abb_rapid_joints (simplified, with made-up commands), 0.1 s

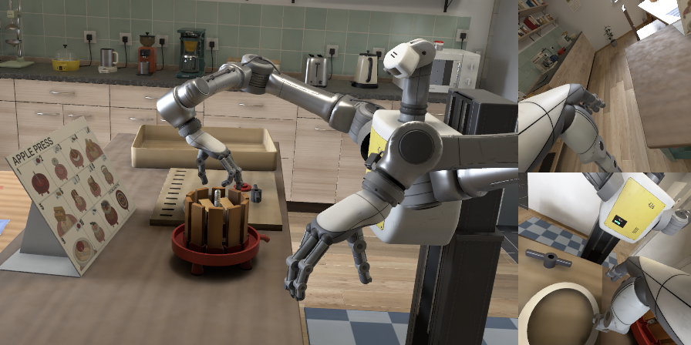R joints 99 51 -83 96 142 -93 -95, 534 -129 121, -2 -7 -100, -94 34 0, 82, tips 14 23 134, 25 121 132, 6 123 135, -12 88 121. L joints 75 146 -74 138 94 -51 38, 343 575 212, 0 0 -100, -94 -34 0, 104, tips 9 10 133, 25 -112 135, 6 -113 135, -11 -113 131. Torso joints 575. Camera 508 1340 625, -6 -95 -31, -100 5 6
T_ROB_R: MoveAbsJ [98.8,51.1,-82.7,96.2,142.2,-93.2,-94.7], v10, fine, tool0;
T_ROB_R: g_MoveTo 81.9;
T_ROB_R: Set_thumb [14.1,23.5,134.5];
T_ROB_R: Set_index [25.2,120.6,131.6];
T_ROB_R: Set_middle [6.4,122.6,134.6];
T_ROB_R: Set_ring [-12.3,88.4,120.7];
T_ROB_L: MoveAbsJ [74.8,145.6,-73.9,138.4,94.3,-51.0,38.1], v10, fine, tool0;
T_ROB_L: g_MoveTo 103.7;
T_ROB_L: Set_thumb [8.8,10.0,133.1];
T_ROB_L: Set_index [24.9,-112.4,134.9];
T_ROB_L: Set_middle [6.5,-112.6,135.3];
T_ROB_L: Set_ring [-11.3,-113.2,131.3];
Set_torso [575.4];

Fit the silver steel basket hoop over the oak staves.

T_ROB_R: MoveAbsJ [96.5,54.7,-84.5,95.1,140.4,-92.0,-94.3], v300, fine, tool0;
T_ROB_R: g_MoveTo 81.8;
T_ROB_R: Set_thumb [14.6,23.5,134.5];
T_ROB_R: Set_index [25.1,120.9,131.7];
T_ROB_R: Set_middle [6.4,122.7,134.5];
T_ROB_R: Set_ring [-12.3,90.6,122.2];
T_ROB_L: MoveAbsJ [74.8,145.6,-73.9,138.4,94.2,-51.1,38.1], v10, fine, tool0;
